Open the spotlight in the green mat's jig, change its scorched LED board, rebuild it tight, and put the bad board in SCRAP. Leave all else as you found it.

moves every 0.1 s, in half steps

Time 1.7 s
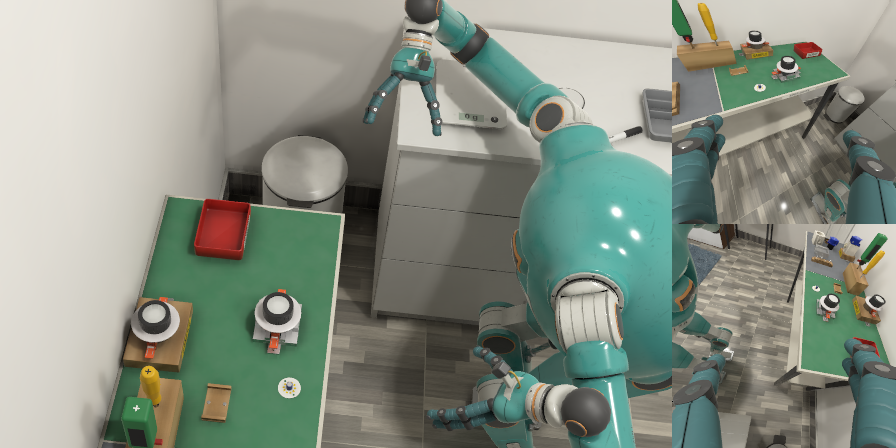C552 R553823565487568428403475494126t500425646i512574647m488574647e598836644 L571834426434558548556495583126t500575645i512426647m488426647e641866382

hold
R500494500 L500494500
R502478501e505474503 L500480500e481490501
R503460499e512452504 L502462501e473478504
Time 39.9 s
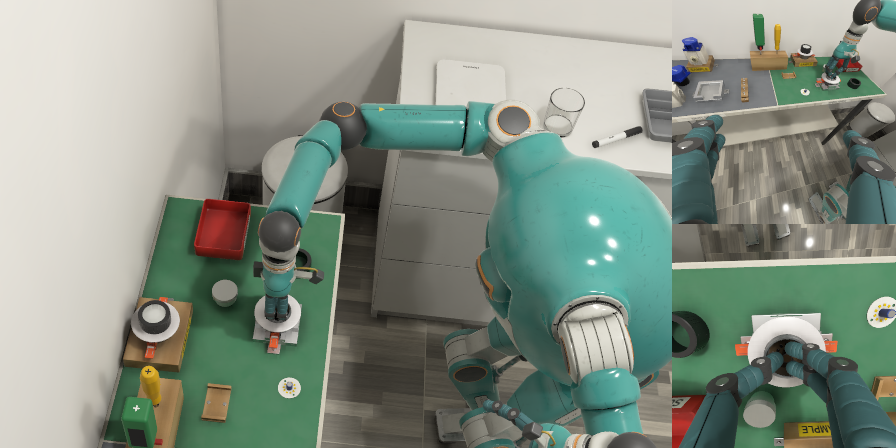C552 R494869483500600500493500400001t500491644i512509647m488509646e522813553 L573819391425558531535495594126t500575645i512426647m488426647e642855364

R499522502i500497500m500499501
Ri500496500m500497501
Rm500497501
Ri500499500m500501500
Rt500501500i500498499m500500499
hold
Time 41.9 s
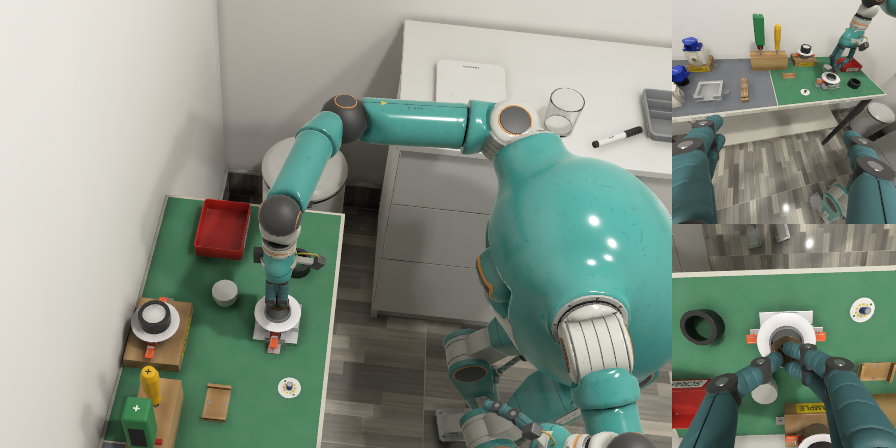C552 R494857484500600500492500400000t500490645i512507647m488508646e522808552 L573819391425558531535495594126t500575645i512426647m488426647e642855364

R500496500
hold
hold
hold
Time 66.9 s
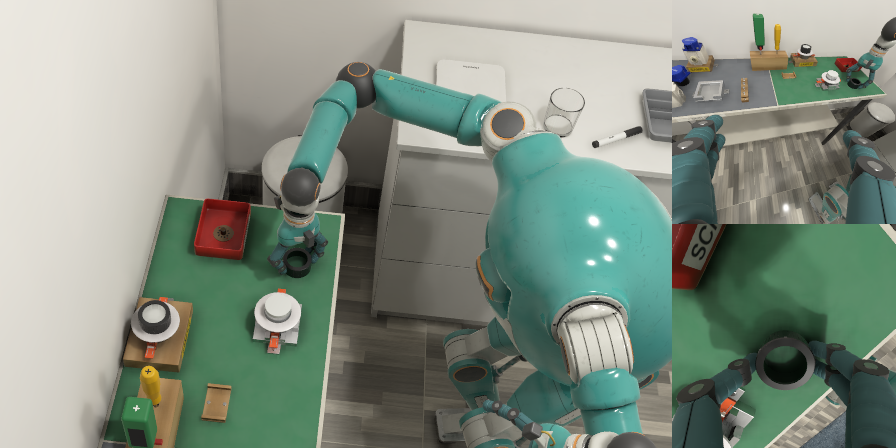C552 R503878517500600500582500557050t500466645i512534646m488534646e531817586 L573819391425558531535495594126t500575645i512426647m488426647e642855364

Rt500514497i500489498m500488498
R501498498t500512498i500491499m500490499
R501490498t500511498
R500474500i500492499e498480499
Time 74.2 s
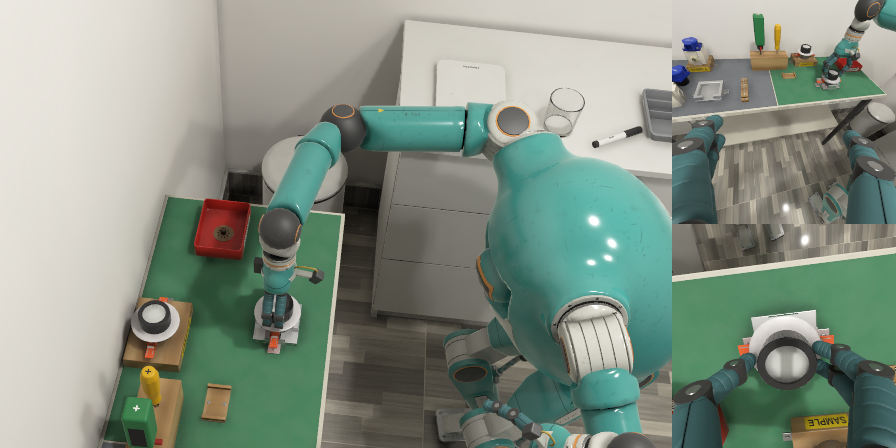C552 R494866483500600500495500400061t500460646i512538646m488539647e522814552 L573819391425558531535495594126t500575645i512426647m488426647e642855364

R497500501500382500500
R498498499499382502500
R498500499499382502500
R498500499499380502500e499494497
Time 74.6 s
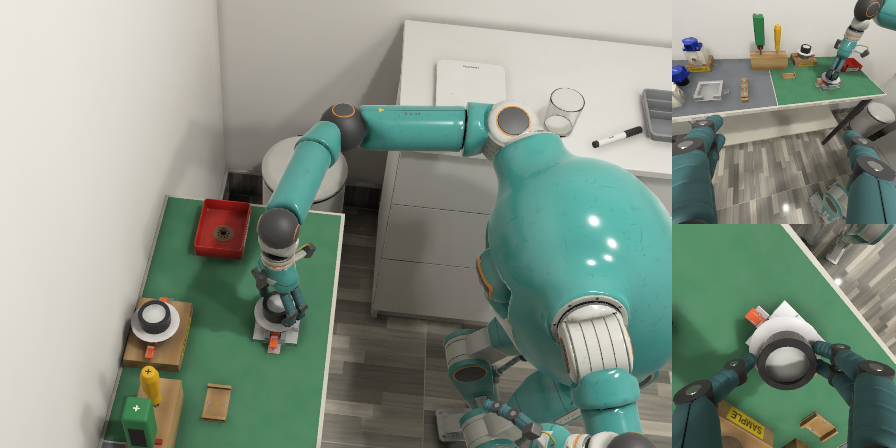C552 R493866483500600500574500433061t500460646i512539646m488539647e522814552 L573819391425558531535495594126t500575645i512426647m488426647e642855364

R501500498500382500500
R500500500501380503500
R501500498499382502500
R499500497500382500500t500504499i500496500m500496500e499494497
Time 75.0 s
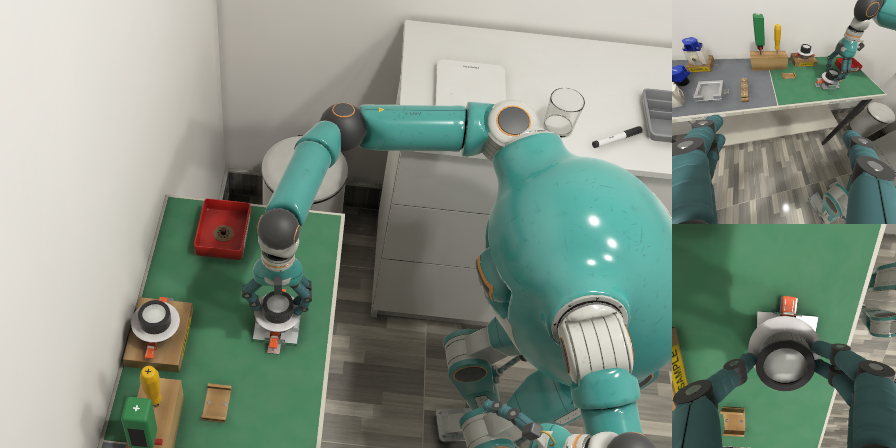C552 R493866483500600500599500515061t500460646i512538646m488539647e522813552 L573819391425558531535495594126t500575645i512426647m488426647e642855364

R501500498500382500500t500505499i500495500m500495500
R500500500499388502500t500505500i500495500m500495500
R500498500499430502500t500504500
R500500500500474500500t500515497i500490498m500489498
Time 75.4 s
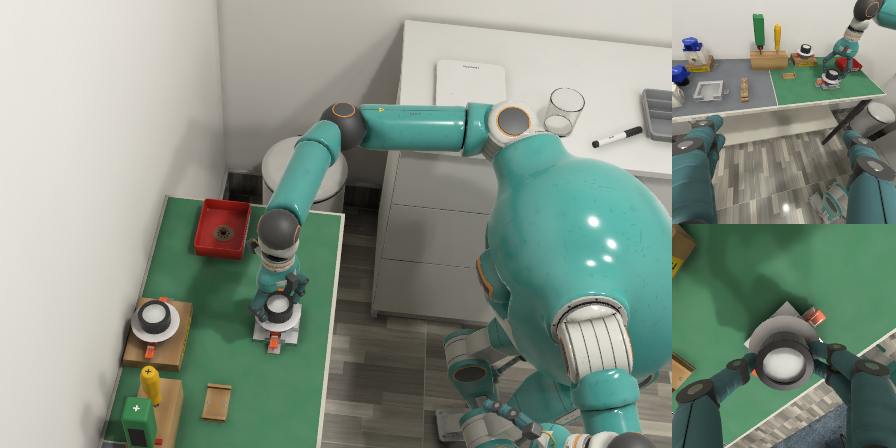C552 R493866483500600500570500571053t500464645i512534646m488535647e522813552 L573819391425558531535495594126t500575645i512426647m488426647e642855364

Rt500525493i500482496m500481496
hold
R500500500500508500500t500520495i500485498m500483497
R499500502500550500500t500517496i500488498m500486497
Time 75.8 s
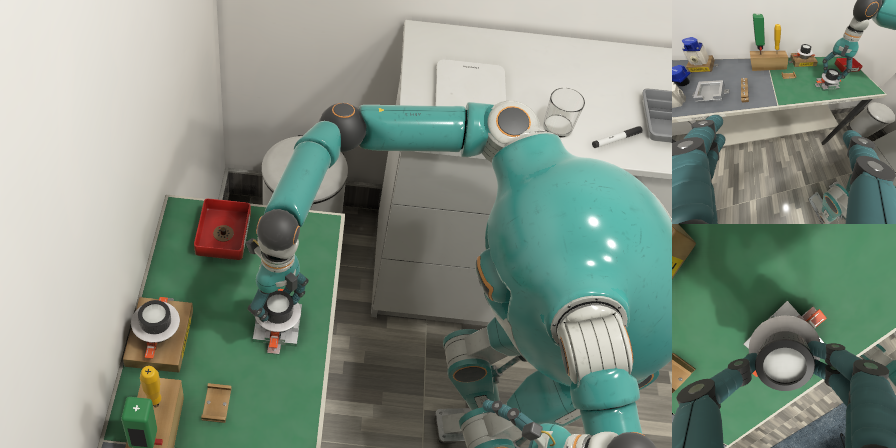C552 R493866483500600500575500566050t500466645i512533646m488534646e522813551 L573819391425558531535495594126t500575645i512426647m488426647e642855364

R499500502500594500500t500514497i500490499m500488498e501496503
R499500502500612500500t500512498i500491499m500490499
R499500502501618498500t500511498i500492499m500491499
R499500502501618498500t500510498
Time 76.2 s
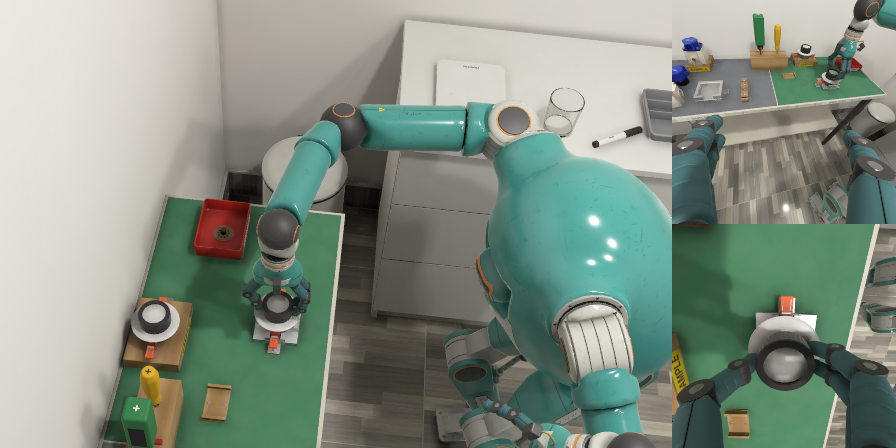C552 R493866483500600500599500489051t500466645i512534646m488535647e522813552 L573819391425558531535495594126t500575645i512426647m488426647e642855364

R499500502500618500500i500492499e499498502
R499502502500618500500
R499500502501620498500
R499500502501620498500t500509499
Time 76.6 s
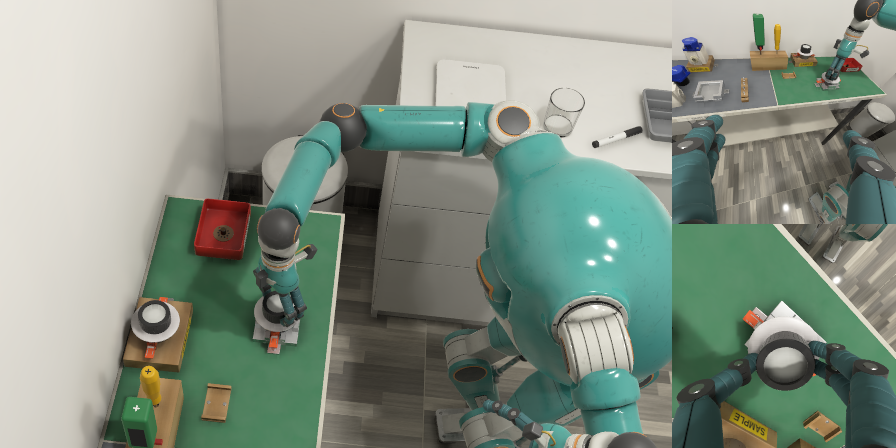C552 R494866483500600500554500416051t500466645i512534647m488535647e522813552 L573819391425558531535495594126t500575645i512426647m488426647e642855364

R499502502500620500500e499500502
R499502502500620500500
R499502502501618498500
R499502502501620498500
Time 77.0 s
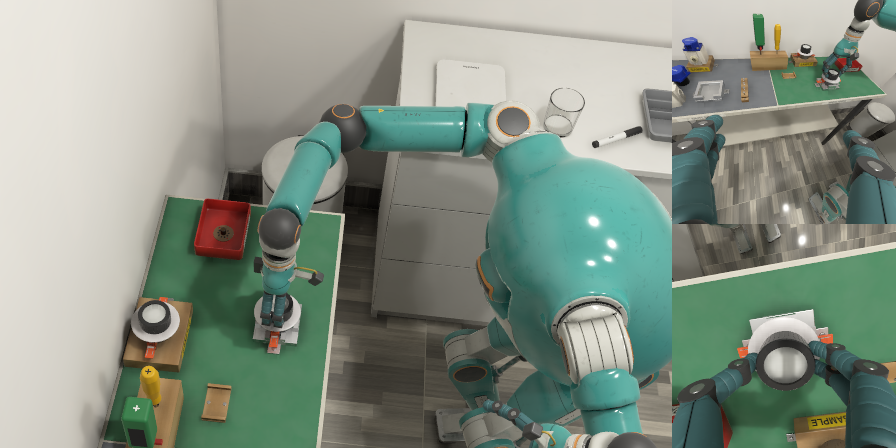C552 R494866483500600500469500405051t500466645i512534647m488535647e522814552 L573819391425558531535495594126t500575645i512426647m488426647e642855364

R499502502503620499500t500508499i500493499m500492499e502502501
R499502502503618499500
R499502502500620500500i500494499
R501502503500620500500e499500502
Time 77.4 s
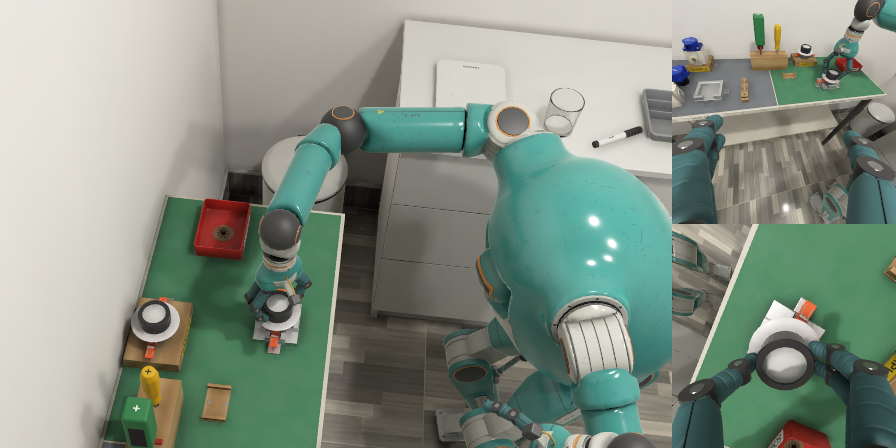C552 R494866483500600500407500464052t500465646i512534647m488535647e522815552 L573819391425558531535495594126t500575645i512426647m488426647e642855364

R499502502501618498500t500508499
R499502502501618498500
R499504502501620498500
R499504502501620498500e500504500
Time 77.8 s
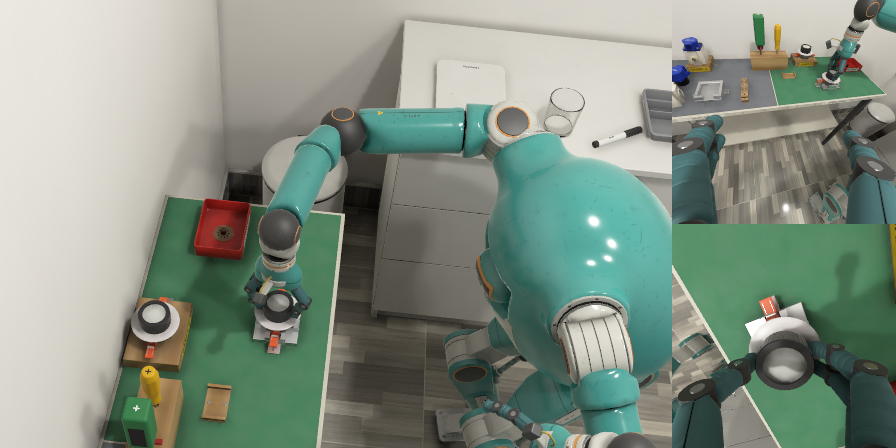C552 R494866482500600500413500550052t500465646i512533646m488534647e522816551 L573819391425558531535495594126t500575645i512426647m488426647e642855364

R499502502501618498500t500506499i500496500m500495499
R499502502500618500500t500502500i500499500m500498500
R499502502502612501500t500499500i500501500m500501500
R501502503501570498500t500498500i500503500m500503500
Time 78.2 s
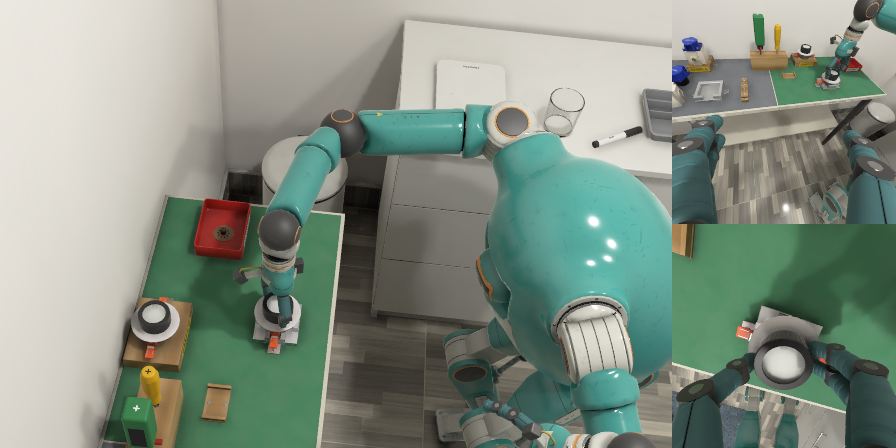C552 R494866483500600500477500597054t500463646i512534647m488535647e522817551 L573819391425558531535495594126t500575645i512426647m488426647e642855364

Rt500498500i500504500m500504500
R500500500500504500500t500497500i500504500m500504500
hold
hold
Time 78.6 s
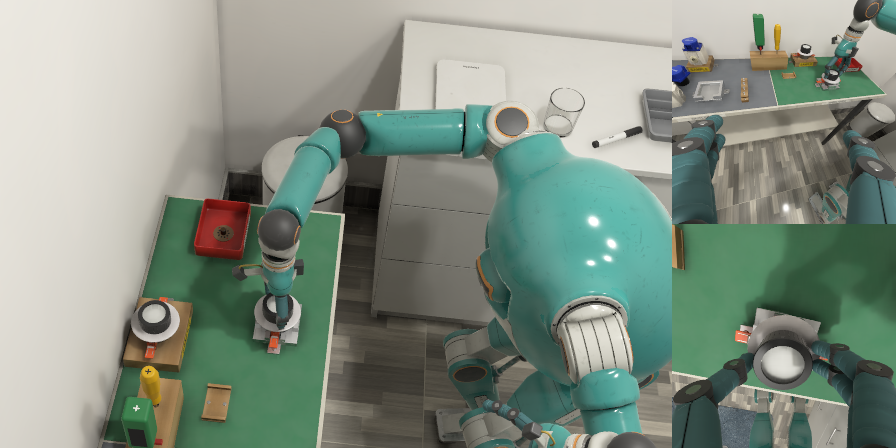C552 R494867483500600500482500598061t500460646i512538646m488539647e522817551 L573819391425558531535495594126t500575645i512426647m488426647e642855364

R500500500500450500500e500490500
R500500500499400502500i500501500
R500500500499384502500
R502502501500382500500
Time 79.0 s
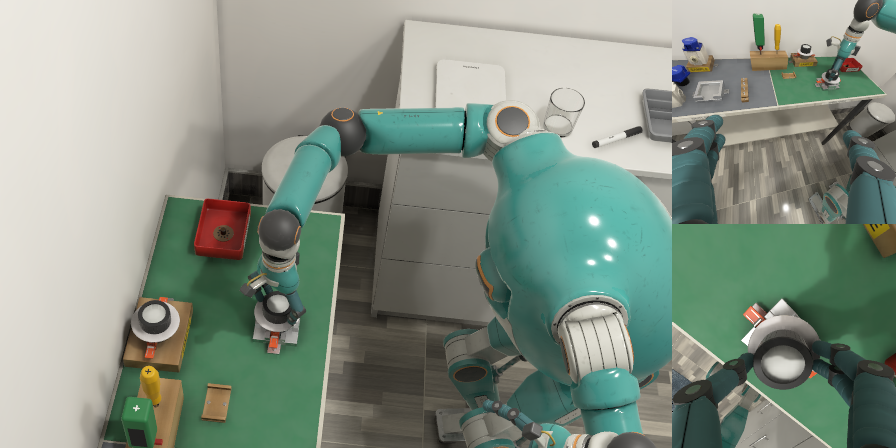C552 R494867483500600500424500565062t500460646i512539646m488539647e522816551 L573819391425558531535495594126t500575645i512426647m488426647e642855364

R502500501500382500500e499492502
R502500501499380502500
R499498502499382502500
R499500502500380500500
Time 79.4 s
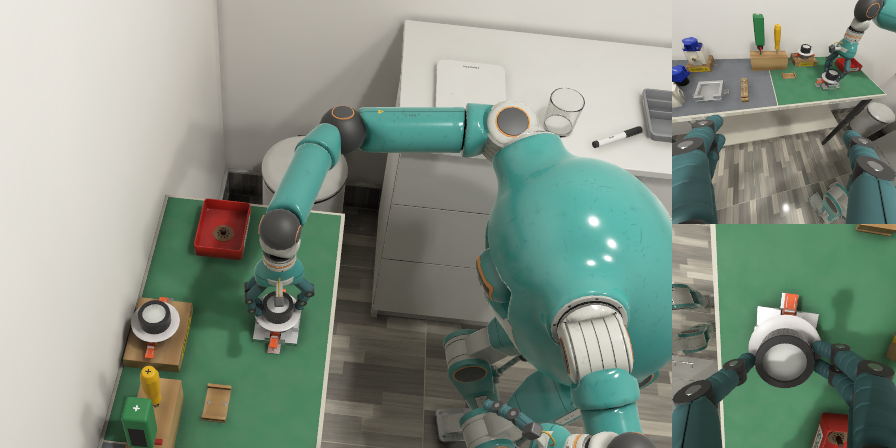C552 R494866483500600500402500481062t500460646i512539646m488539647e522815552 L573819391425558531535495594126t500575645i512426647m488426647e642855364

R499500502500382500500e500492500
R500500500499382502500
R500500500499382502500
R500502500500382500500
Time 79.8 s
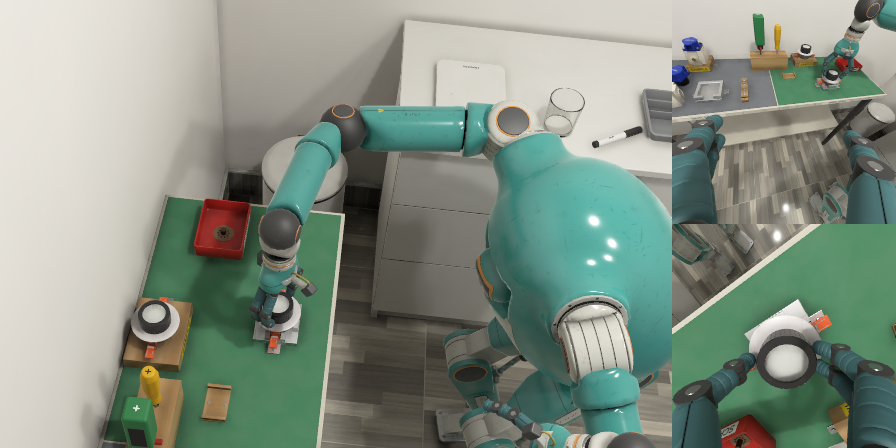C552 R494867483500600500453500412062t500460646i512539646m488539647e522814552 L573819391425558531535495594126t500575645i512426647m488426647e642855364

R497500501500382500500e500494500
R498500499500382500500
R500500500499382502500
R500500500499382502500
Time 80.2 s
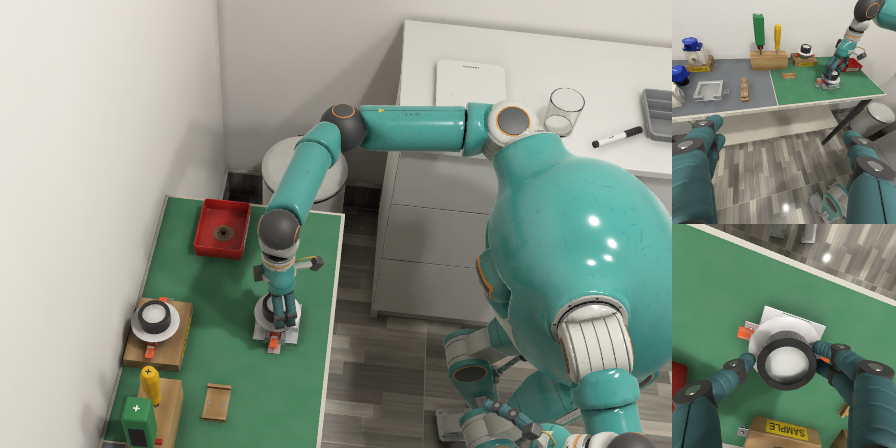C552 R494867483500600500538500408062t500460646i512539646m488539647e522814552 L573819391425558531535495594126t500575645i512426647m488426647e642855364

R498500499499382502500e500492500
R498500499500382500500
R498498499500382500500
R501500498499380502500
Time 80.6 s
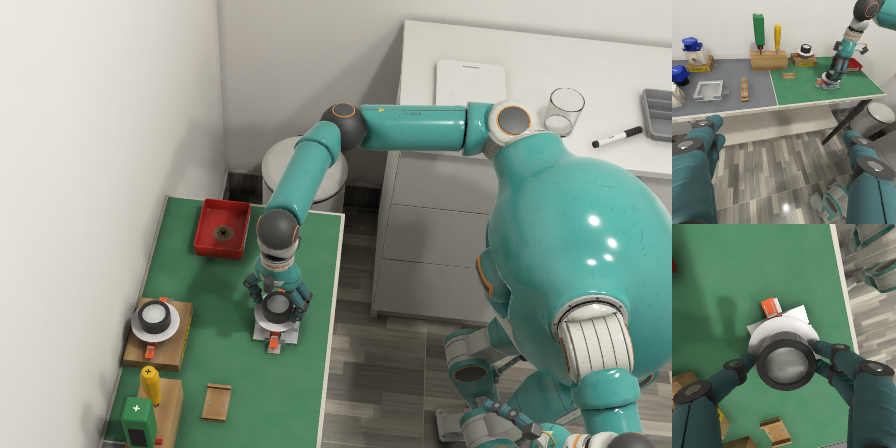C552 R493866483500600500596500472062t500460646i512539646m488539647e522813552 L573819391425558531535495594126t500575645i512426647m488426647e642855364

R500500500499382502500e499494502
R500500500499382502500t500504500i500496500m500496500
R499500497499382502500t500505500i500495500m500495500
R501500498499390502500t500505500i500495500m500495500
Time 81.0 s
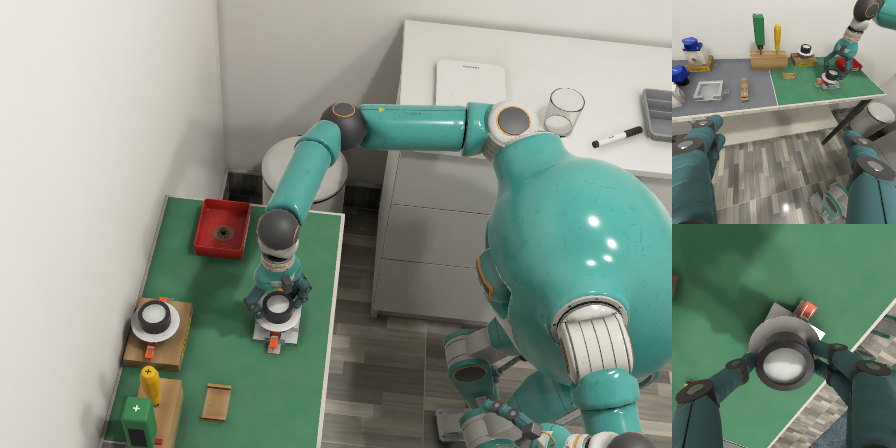C552 R493867483500600500583500556055t500463646i512536647m488536647e522813552 L573819391425558531535495594126t500575645i512426647m488426647e642855364

R500500500500432500500t500505499
R500500500502476501500t500514497i500490499m500489498
Rt500523493i500483496m500482496
R500500500500500500500t500521494
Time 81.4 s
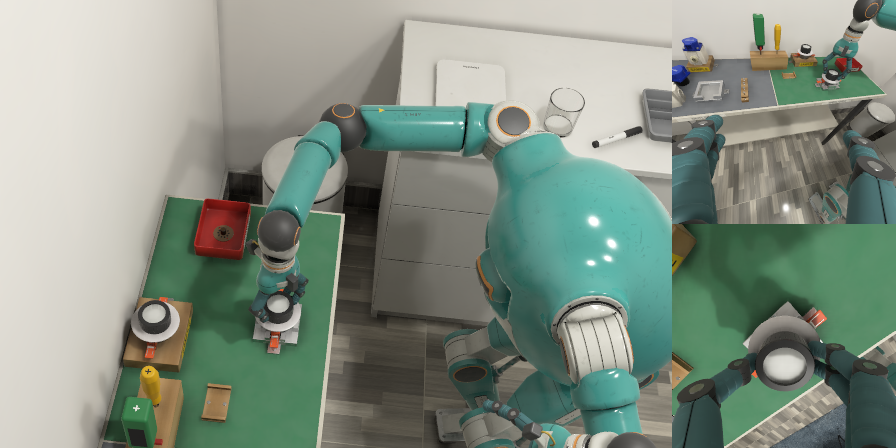C552 R493867483500600500570500571050t500466645i512533646m488534647e522813551 L573819391425558531535495594126t500575645i512426647m488426647e642855364

R499500502500508500500t500518496i500487497m500485497
R499500502500548500500t500514497i500490498m500488498e501494503
R499500502500594500500t500512498i500491499m500490499
R499500502500616500500t500510498i500492499m500491499
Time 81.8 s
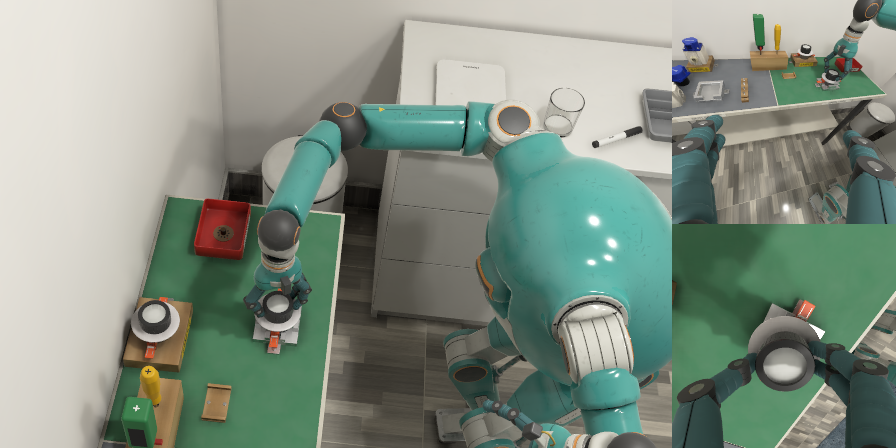C552 R493867483500600500595500532051t500466645i512533647m488535647e522812552 L573819391425558531535495594126t500575645i512426647m488426647e642855364

R499500502501618498500i500493499m500491499
R499500502501618498500t500509499e501498503
R499500502500618500500
R499500502500618500500t500508499
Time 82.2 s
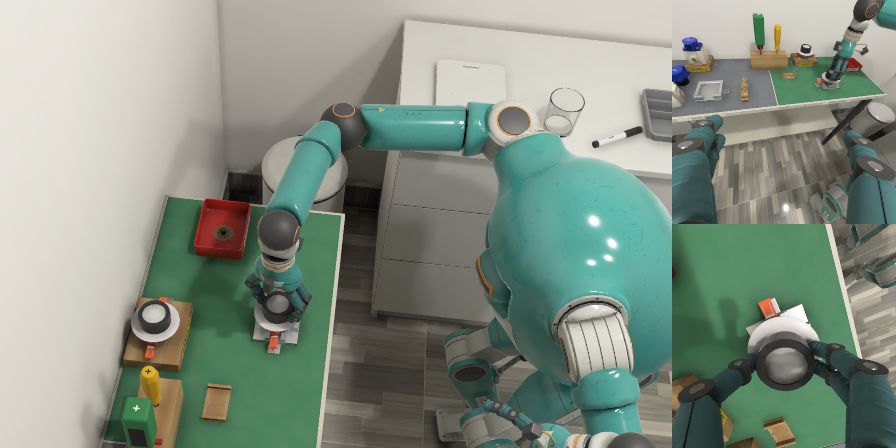C552 R494867483500600500585500447051t500466646i512534647m488535647e522813552 L573819391425558531535495594126t500575645i512426647m488426647e642855364

R499500502500620500500
R499500502500618500500i500493499m500491499e499500502
R499500502501618498500t500507499m500492499
R499500502501620498500i500494499
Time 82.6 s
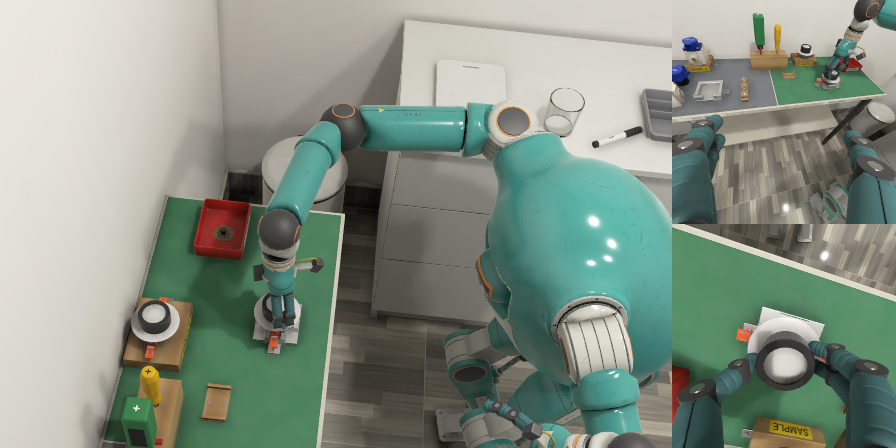C552 R494867483500600500513500401052t500465646i512534647m488535647e522813552 L573819391425558531535495594126t500575645i512426647m488426647e642855364

R499502502500618500500
R501502503500620500500e499498502
R501500503501620498500
R499500502501618498500
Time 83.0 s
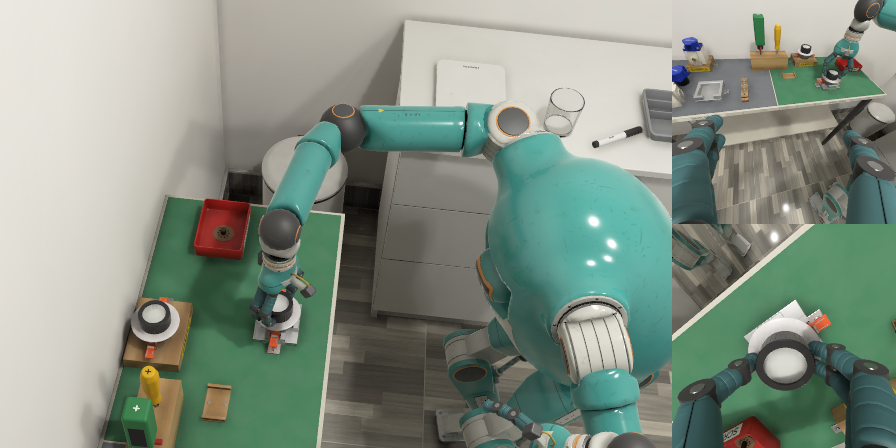C552 R494867483500600500431500428052t500465646i512534647m488535647e522814552 L573819391425558531535495594126t500575645i512426647m488426647e642855364

R499502502501618498500
R499502502501618498500
R499502502501620498500e500500500
R499502502501620498500
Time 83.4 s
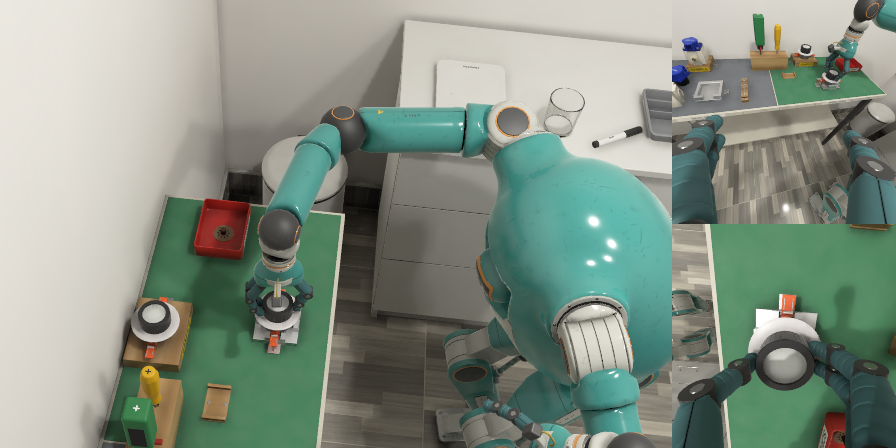C552 R494867483500600500400500508052t500465646i512534646m488535647e522815552 L573819391425558531535495594126t500575645i512426647m488426647e642855364

R499502502503618499500
R500502500503618499500
R500502500500618500500t500506499i500496499m500495499
R499502502500620500500t500502500i500499500m500498500e501502503
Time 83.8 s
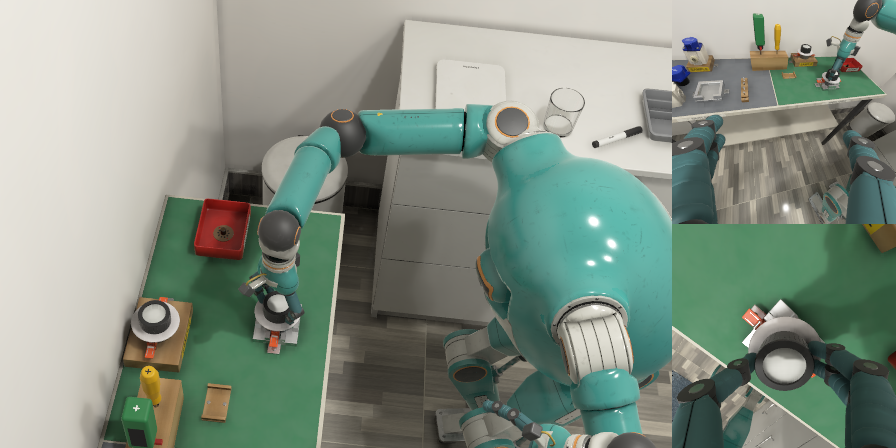C552 R494867482500600500443500582052t500464646i512533646m488534647e522817551 L573819391425558531535495594126t500575645i512426647m488426647e642855364

R499502502501610498500t500499500i500501500m500501500
R499502502500570500500t500498500i500503500m500503500
R500500500500526500500t500498500i500504500m500504500
Rt500497500i500504500m500504500
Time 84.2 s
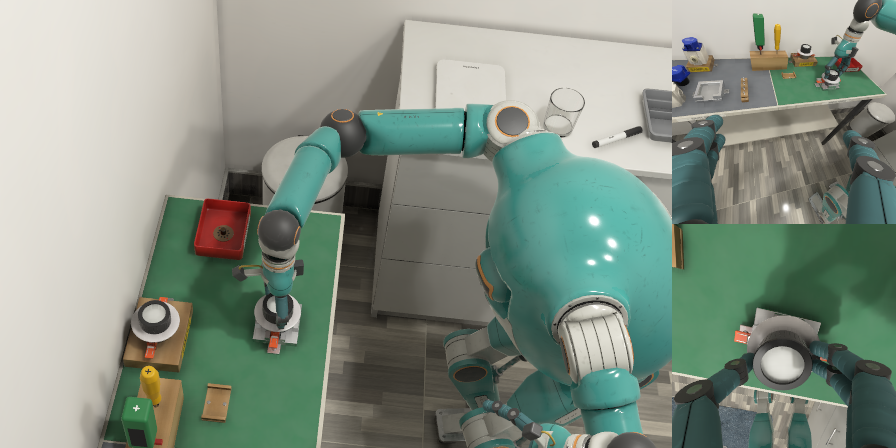C552 R494867483500600500482500598058t500461646i512536646m488537647e522817551 L573819391425558531535495594126t500575645i512426647m488426647e642855364

R500500500m500503500
R500500500500492500500
R500500500500450500500i500501500
R503500499499406502500
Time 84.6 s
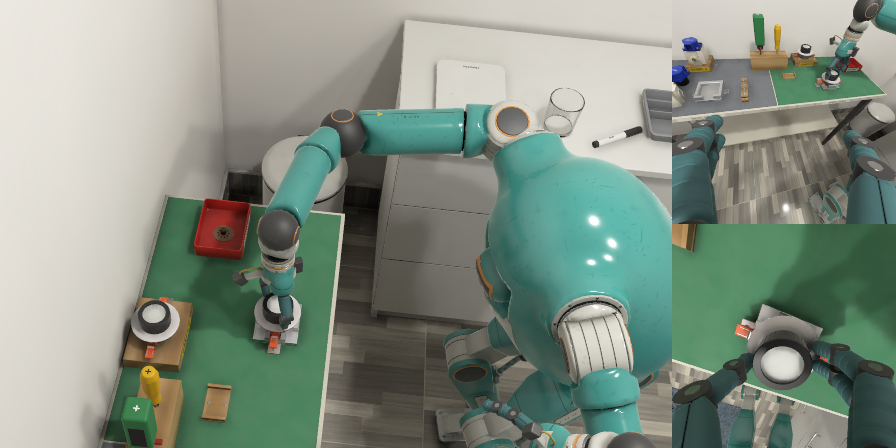C552 R494867483500600500458500591062t500460646i512538646m488539647e522817551 L573819391425558531535495594126t500575645i512426647m488426647e642855364

R503500499499386502500e499492502
R502500501499382502500
R499500502500382500500
R499500502500380500500
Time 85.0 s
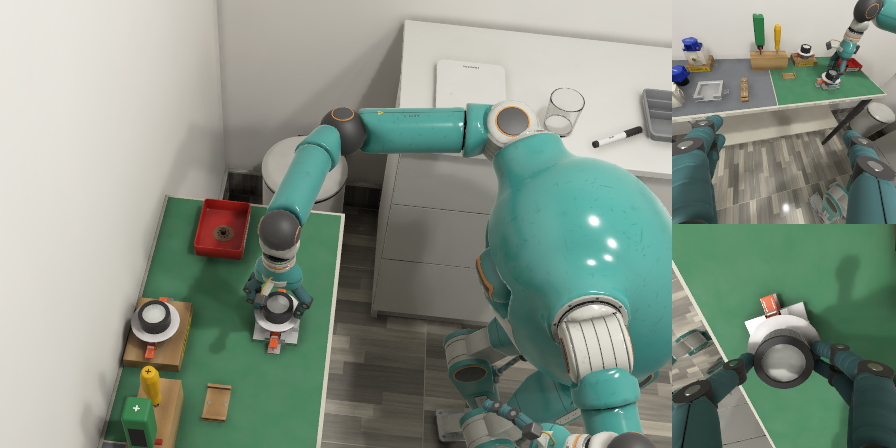C552 R494867483500600500403500525062t500459646i512538646m488539647e522816552 L573819391425558531535495594126t500575645i512426647m488426647e642855364

R500500500499380502500e499490502
R502500501499382502500
R501498503499382502500
R499500502500382500500
